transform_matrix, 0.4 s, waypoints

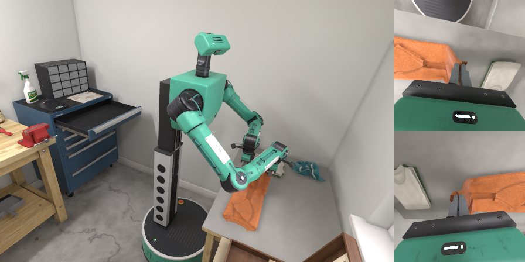R 539 79 963, 0 20 -98, 0 -98 -20, 3. L 382 81 965, -1 19 -98, 0 98 19, 5. Base. Camera 461 -1041 1740, -31 83 -47, 91 40 10
right matrix: 1.000 0.003 -0.001 0.539 0.003 -0.981 0.196 0.079 0.000 -0.196 -0.981 0.963; gripper: 0.003
left matrix: -1.000 0.000 -0.006 0.382 -0.001 0.981 0.195 0.081 0.006 0.195 -0.981 0.965; gripper: 0.005
base: 0.000 0.000 0.000

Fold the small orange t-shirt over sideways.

right matrix: 1.000 0.003 -0.001 0.539 0.003 -0.979 0.202 0.072 0.000 -0.202 -0.979 0.964; gripper: 0.004
left matrix: -1.000 0.000 -0.006 0.382 -0.001 0.979 0.202 0.074 0.006 0.202 -0.979 0.966; gripper: 0.004
base: 0.000 -0.087 0.003
